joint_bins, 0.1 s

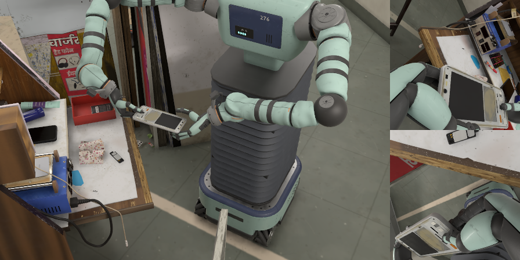R joints 85 76 -103 86 -35 69 -129, 492 -223 139, -15 99 0, -3 0 -100, 0, tips 13 35 104, 18 42 105, 4 44 105. L joints 75 38 -89 111 160 43 12, 465 -108 132, 5 -100 -6, -82 -7 57, 55, tips 13 -5 104, 18 -74 105, 3 -72 105. Torso joints 191. Camera 1336 476 1034, -64 -38 -67, -50 87 -1

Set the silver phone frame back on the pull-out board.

128 128 128 128 128 128 128 0 128 128 128 128 128 128 128 128 128 136 129 122 129 133 126 140 172 128 128 128 128 128 128 128 128 128 128
